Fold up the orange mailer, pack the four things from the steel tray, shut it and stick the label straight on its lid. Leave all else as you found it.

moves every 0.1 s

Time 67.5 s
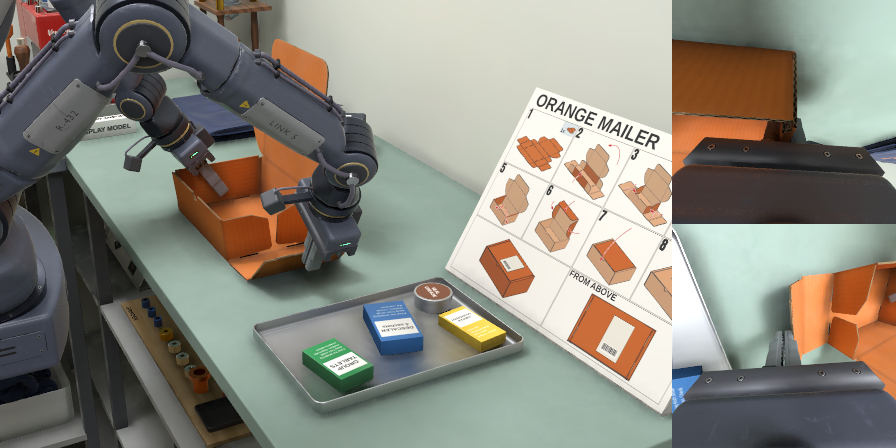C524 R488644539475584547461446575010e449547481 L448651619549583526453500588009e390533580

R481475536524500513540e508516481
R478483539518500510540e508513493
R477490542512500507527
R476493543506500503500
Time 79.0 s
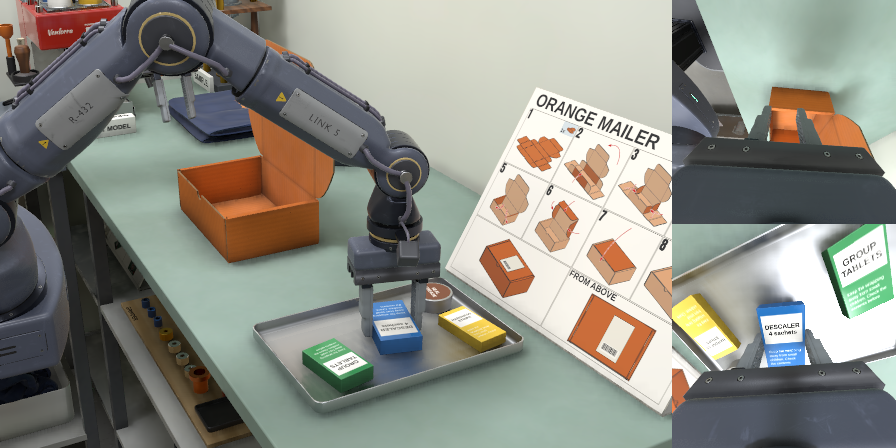C524 R517653505500600500402500479056e453549493 L430621630519591462589500545035e352531631

R496458503
R489447508500502499500
R478451516500509500500
R467466526500519500500
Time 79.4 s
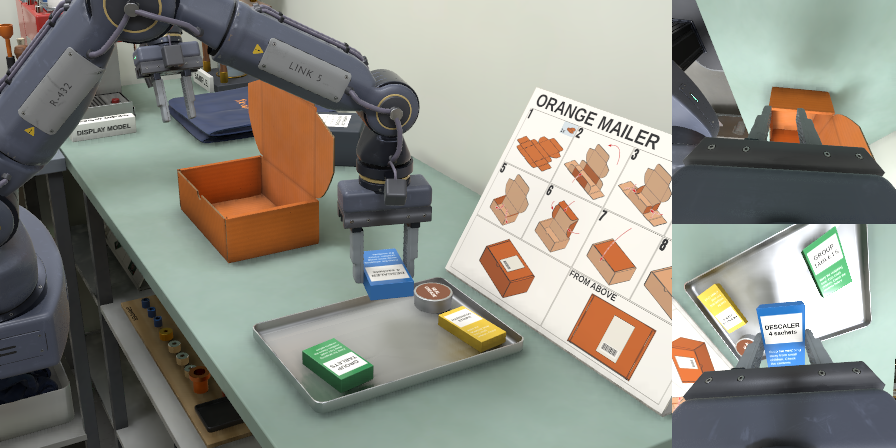C524 R512633508501600500401501485056e444539492 L429621630519591462589500545035e352531631

R460482533500525500500
R457492535500527500500
R457498537500528501500e478485515
R459500540500528501500
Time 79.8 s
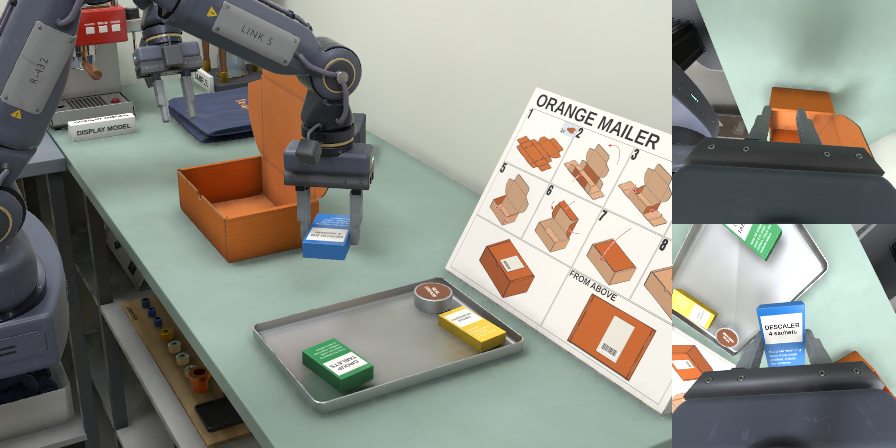C524 R495629523501600500403501524056e432530496 L429621630519591462589500545035e352531631

R463500545500528500500
R467500548500529500500
R471500550500529501500
R475501551501528501500
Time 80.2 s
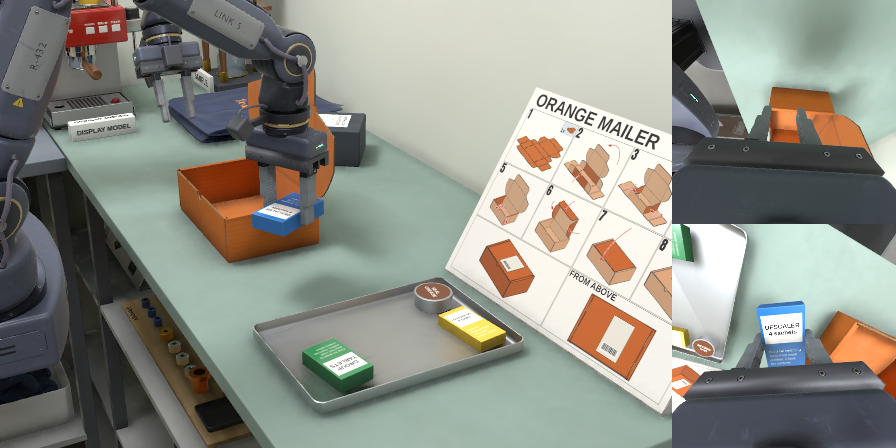C524 R481629543500600500421501561056e427528506 L429621631519591462589500545035e352531631

R476501554501528500500
R478501553500528500500
R479501553500523500500
R477501556500513500500
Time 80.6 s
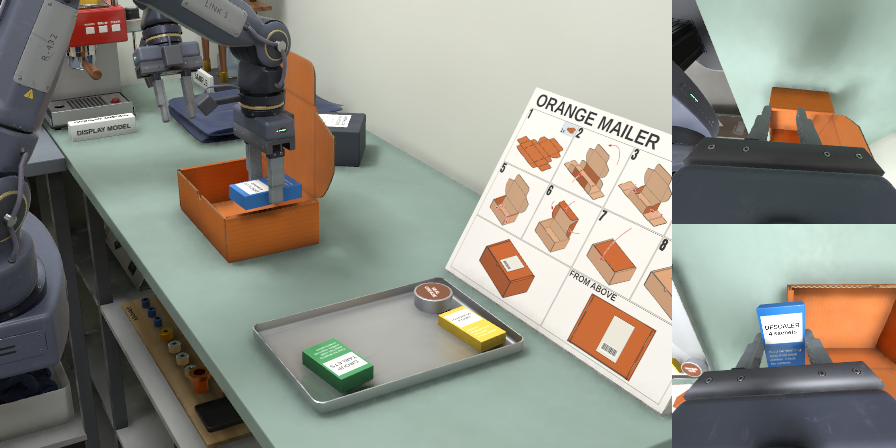C524 R471630567500600499451501587056e423529521 L429621631519591462589500545035e352531631

R477501556501505500500
R476501558
R477501556
R477501557e490518540
